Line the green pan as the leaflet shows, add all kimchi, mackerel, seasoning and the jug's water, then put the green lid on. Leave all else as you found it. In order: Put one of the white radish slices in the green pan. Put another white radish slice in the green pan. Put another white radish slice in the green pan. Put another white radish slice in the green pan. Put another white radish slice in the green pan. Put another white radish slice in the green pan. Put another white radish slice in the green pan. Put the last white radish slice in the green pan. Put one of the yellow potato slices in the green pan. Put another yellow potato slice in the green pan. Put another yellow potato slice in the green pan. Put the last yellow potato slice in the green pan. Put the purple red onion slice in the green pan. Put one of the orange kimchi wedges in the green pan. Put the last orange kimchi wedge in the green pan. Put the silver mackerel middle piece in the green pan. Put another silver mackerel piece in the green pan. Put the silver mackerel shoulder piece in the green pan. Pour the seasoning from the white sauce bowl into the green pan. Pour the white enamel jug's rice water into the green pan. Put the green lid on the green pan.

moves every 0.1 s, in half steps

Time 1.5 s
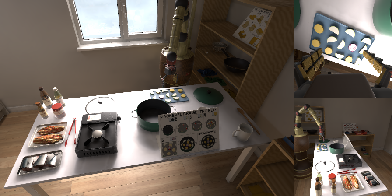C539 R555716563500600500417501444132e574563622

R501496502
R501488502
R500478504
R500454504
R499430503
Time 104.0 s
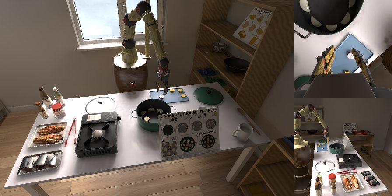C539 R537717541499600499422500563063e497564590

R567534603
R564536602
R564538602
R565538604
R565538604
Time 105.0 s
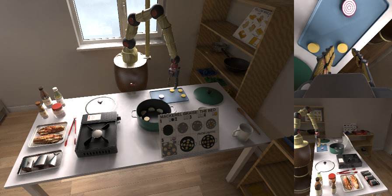C539 R567735586499600499422500563063e523573609

R501500506
hold
hold
hold
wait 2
R497496499
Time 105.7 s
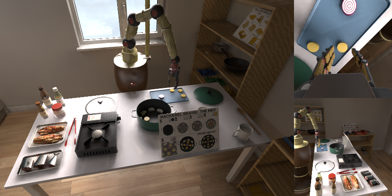C539 R567735586500600500422500563063e523573609

hold
hold
hold
R499504503
R499510503
R499520503
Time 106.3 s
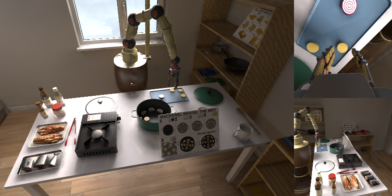C539 R567737586500600500422500563063e524574608

R501528502
R501530502
R501526502
R496518502
R498510501
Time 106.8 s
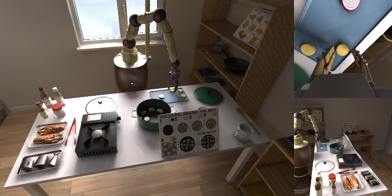C539 R567744586499600500422500563063e528580606

R498502501
hold
R498496501502500499478
hold
hold
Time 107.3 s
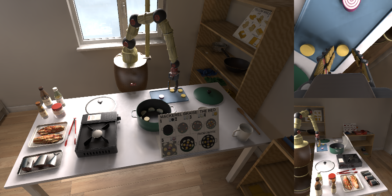C539 R567745586500600501422499563063e528580606

hold
hold
hold
hold
hold
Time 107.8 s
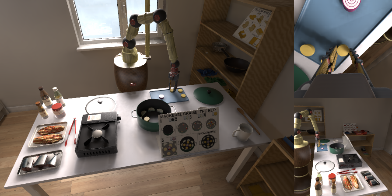C539 R567745586500600501422499563043e528580606

hold
hold
R498484501
R495470496497502499500
R490456480497504499500
R481446463498508501500
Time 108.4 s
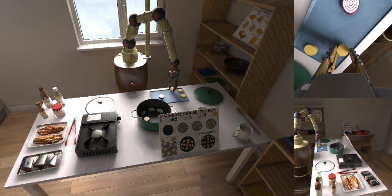C539 R567740584500600500423501564043e525577606

R473446435500512500500
R468450417500516500500
R462456409501518502500
R463456407498520501500
R462456405498520501500
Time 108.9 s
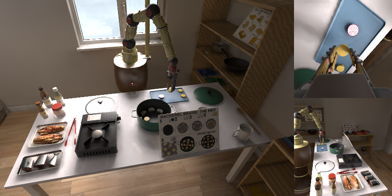C539 R558728562501600500433500574043e513570598

R460454406498520501500
R462456405498520501500
R463456407498520501500
R462460405499518503500
R461464403499518503500
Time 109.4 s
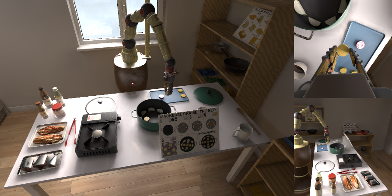C539 R548717536500600500448500585043e504567589

R461474403498520501500
R460482401498520501500
R459490400498520501500
R459494400498520501500
R460496406498518501500
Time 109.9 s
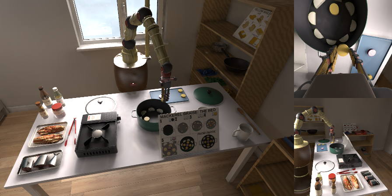C539 R538713509500600500465500594043e498572576

R465496415498516501500
R475498439497512499500
R484496461497506499500
R490496485498502501500
hold
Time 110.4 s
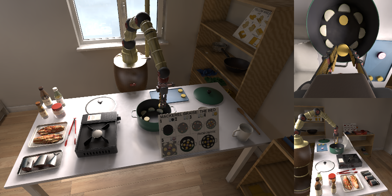C539 R532713494500600500473500596043e495577568

hold
hold
R498506501
R500518500
R501540502499500498500
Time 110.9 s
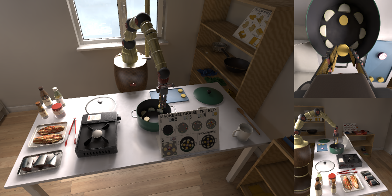C539 R532714494500600500473500596043e496579567

R501560502
R497576504
R496580502
R496576502
R498566501
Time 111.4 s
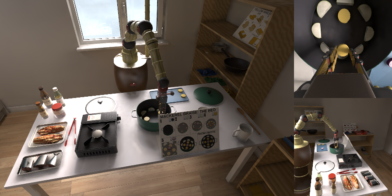C539 R532735494500600500473500596043e499591560

R497552504
R499536503
R498520501
R497512504500500500508
hold
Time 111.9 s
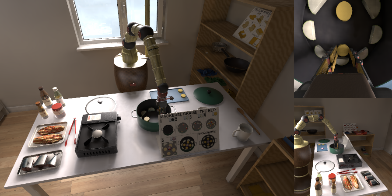C539 R532745494500600500473500596043e501597557

hold
hold
hold
hold
hold
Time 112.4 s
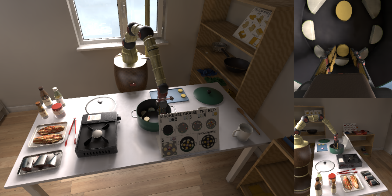C539 R532746494500600500473500596051e501598557

hold
R498496501
Re504502491
R498490501
R498480501
R496458502
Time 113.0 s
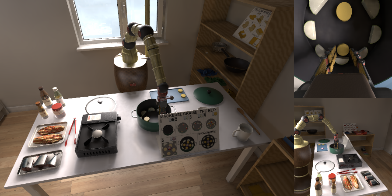C539 R532743494500600500473500596051e501596557

R496434502
R498408501
R500396504500500500512
R510400515500498500500
R523418531500494500500
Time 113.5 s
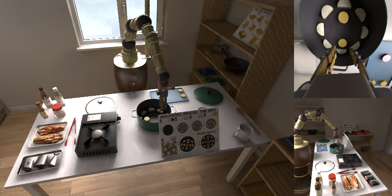C539 R534720496501600499472502596051e497581566

R543446552503486501500
R560470572503482501500
R569490586501480502500
R573498593500478500500
R573508593502476499500
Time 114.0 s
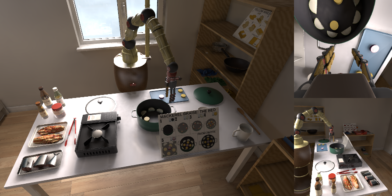C539 R552715517500600499455501589063e505573578

R572514591502478499500
R571524589502478499500
R571532589501478497500
R571538589501478497500
R571538589502478499500
